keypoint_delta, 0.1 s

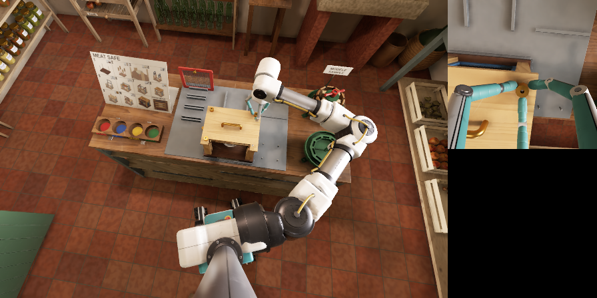R 154 868 511, 0 100 -1, 83 0 -55, 22, tips 0 -16 200, 15 9 199, -16 9 199. Base. Camera 1083, 0 93 36, 100 0 0

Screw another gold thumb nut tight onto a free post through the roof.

R501500500507501503492501498t500502500i499499500m502499500 B500500500
